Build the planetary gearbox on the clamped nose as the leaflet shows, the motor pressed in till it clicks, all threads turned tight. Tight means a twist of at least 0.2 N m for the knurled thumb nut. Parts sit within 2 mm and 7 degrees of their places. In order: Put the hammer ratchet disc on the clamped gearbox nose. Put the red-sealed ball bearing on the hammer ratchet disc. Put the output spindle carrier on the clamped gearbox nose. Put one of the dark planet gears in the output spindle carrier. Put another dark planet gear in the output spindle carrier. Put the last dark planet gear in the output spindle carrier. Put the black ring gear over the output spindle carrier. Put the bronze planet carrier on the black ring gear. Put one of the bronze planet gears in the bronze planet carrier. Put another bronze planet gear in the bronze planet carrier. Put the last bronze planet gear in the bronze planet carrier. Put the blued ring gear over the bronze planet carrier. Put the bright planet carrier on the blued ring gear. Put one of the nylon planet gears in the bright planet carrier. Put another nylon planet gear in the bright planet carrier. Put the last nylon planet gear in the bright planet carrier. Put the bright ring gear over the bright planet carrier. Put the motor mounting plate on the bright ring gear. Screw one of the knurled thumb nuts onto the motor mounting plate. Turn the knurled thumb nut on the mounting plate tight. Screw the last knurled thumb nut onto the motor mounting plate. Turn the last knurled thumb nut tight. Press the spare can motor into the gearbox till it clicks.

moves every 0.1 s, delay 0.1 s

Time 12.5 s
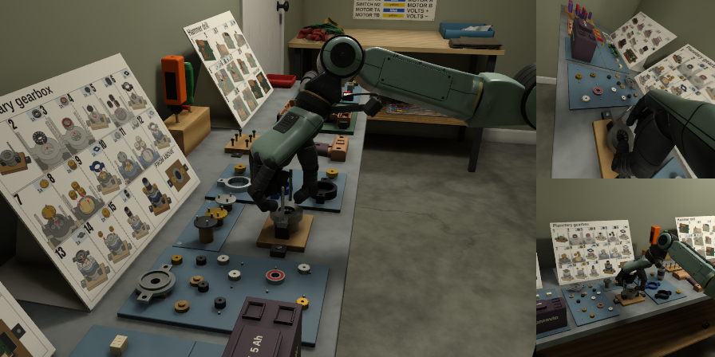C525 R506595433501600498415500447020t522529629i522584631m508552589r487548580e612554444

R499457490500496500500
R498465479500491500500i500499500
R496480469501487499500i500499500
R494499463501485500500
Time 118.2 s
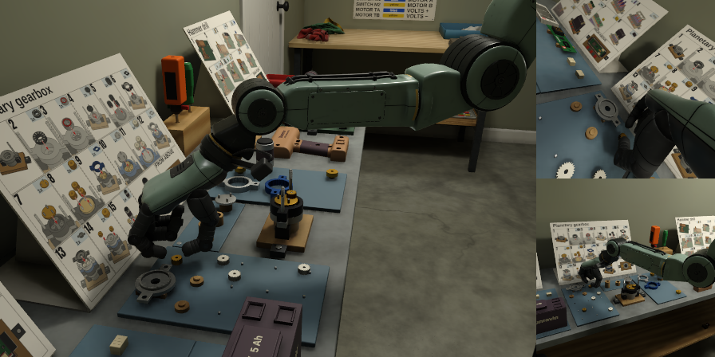C525 R463608408494600499402494479009t522536628i524577631m508552590r487548580e579542434

hold
hold
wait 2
Rt500503500i500497500
Rt500505500i501495500
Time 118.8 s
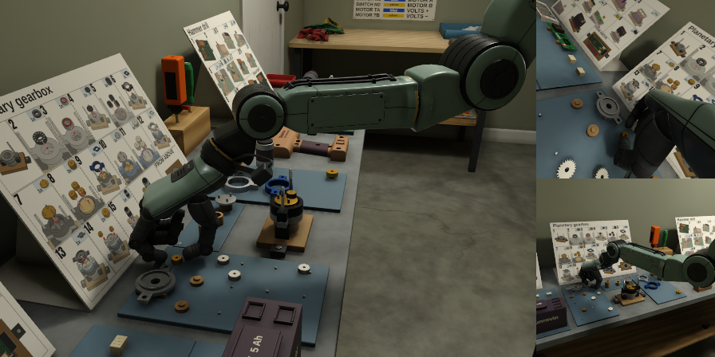C525 R463609408494600499402494479009t522536628i524577631m508552590r487548580e579542434

hold
Ri501495500
Ri500495500
Rt500501500i500495500
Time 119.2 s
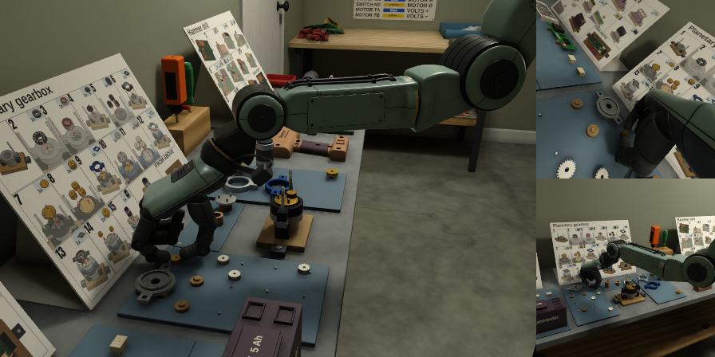C525 R463609408494600499402494479001t523541628i525570631m508552590r487548580e579542434

Rt500503500i500495500
Rt500501499i500499499m500500499
Rt500503498i501497497m500500497r500500497
Rm500499496r500500496
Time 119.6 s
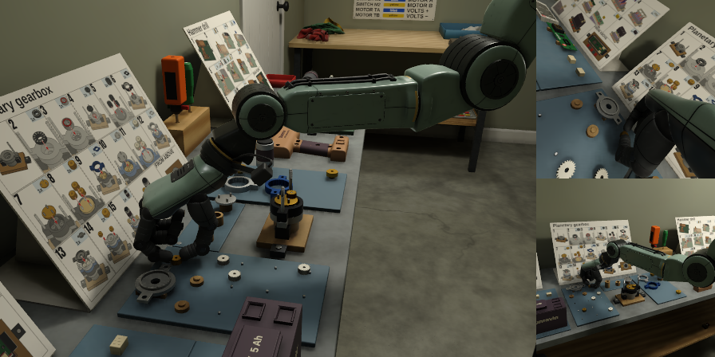C525 R463608408494600499402494479001t522540629i524568631m508552589r487548579e579542434

R500495500t501505498i501495498m500500496
R500485500m500500496r500500497
R500484500m500500496r500500497
R500492500m500500496r500500497
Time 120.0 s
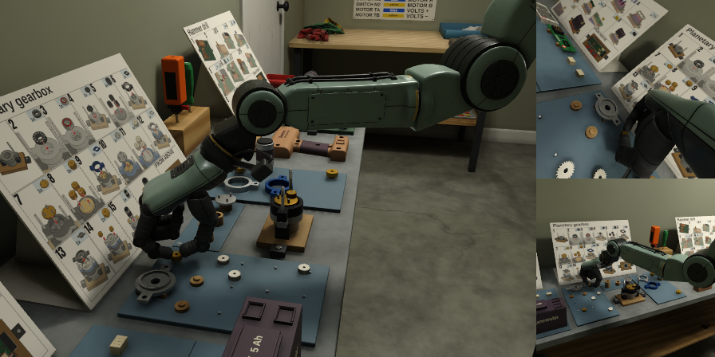C525 R463605408494600499402494479001t523540629i525568631m508552584r487548575e580542434

Rm500500496r500501497
Rm500500496r500501497
hold
R504492502500501500500m500501497r500501497
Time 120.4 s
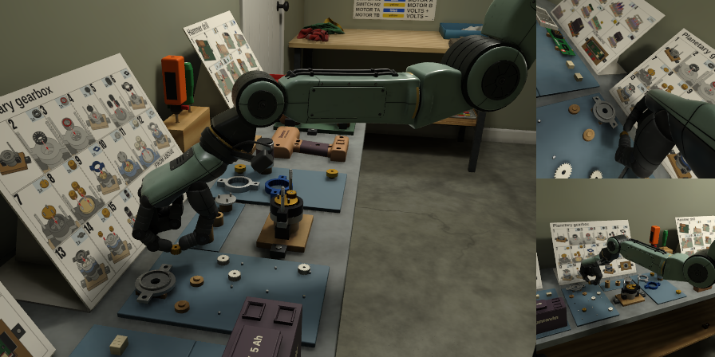C525 R463604408494600499402494479001t523540629i525568631m508552578r487549571e580542434

R510479506500502500500
R519472512500504500500
R529474519500507499500m500501499r500502499
R535478523500508499500
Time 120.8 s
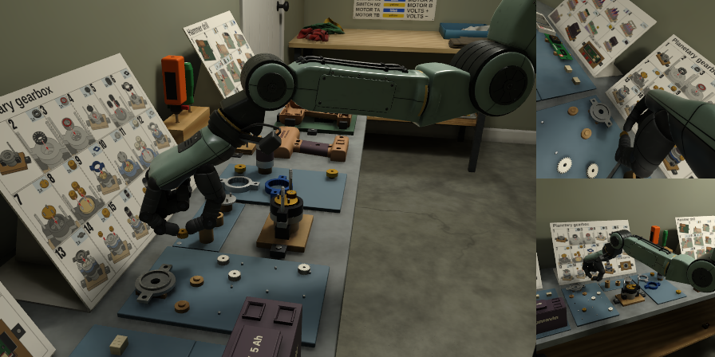C525 R468596411494600499402494482001t523540629i525568631m508553576r487550568e585545435

R537481525500508499500
R539485526501509499500
R540489526501509499500
R540494527500509499500
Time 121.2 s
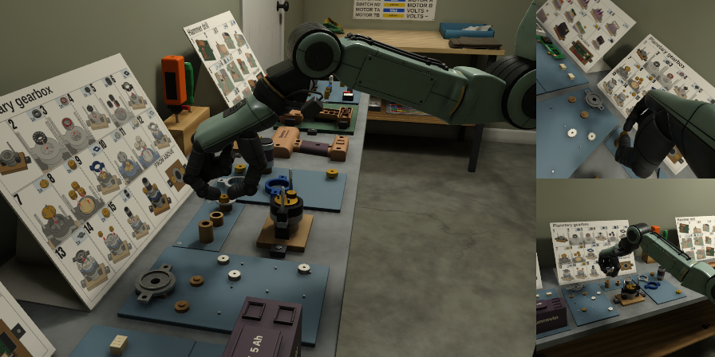C525 R486587423493600500400493497002t523540629i525568631m508554575r487552567e605553439

R540500527500509499500
R533508522501508499500
R521515514501505499500
R510515508501503499500
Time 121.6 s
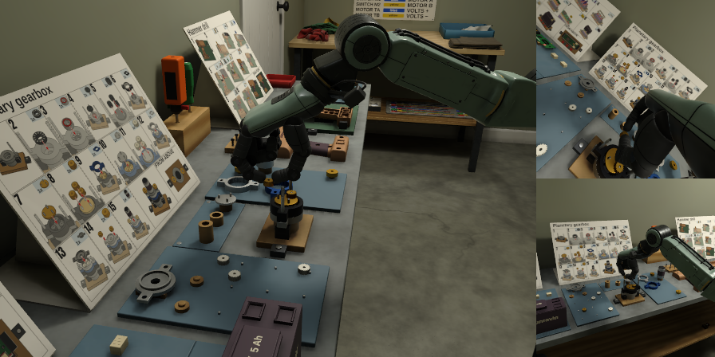C525 R500587432493600500401493508002t523540629i525568631m508554575r487552567e617555441

hold
hold
R501500500
R501500500
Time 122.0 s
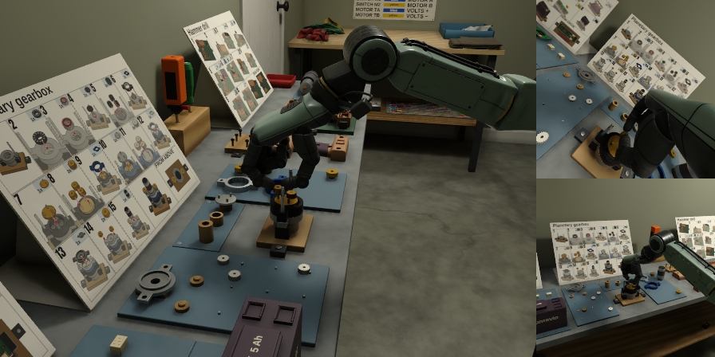C525 R503591434494600501401494510002t523540629i525568631m508554575r487552567e620555441

hold
hold
R500501500
R500503500
